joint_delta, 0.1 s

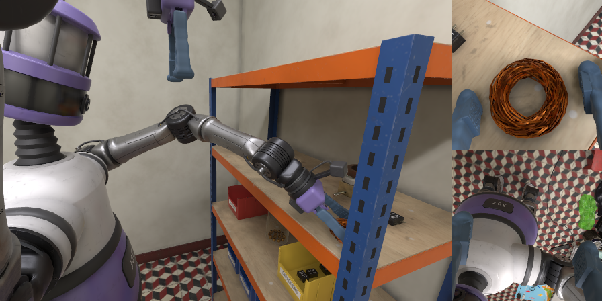R joints 164 13 -110 70 -22 115 -121, 298 -80 317, 0 0 -100, 0 -100 0, 100. L joints 114 -12 -110 62 -91 38 -134, 608 -217 19, 60 -50 -63, -64 -77 0, 96. Torso joints 273. Camera 244 -479 286, 33 91 -27, 94 -34 1

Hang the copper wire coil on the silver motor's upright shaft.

L499500499499500499500467
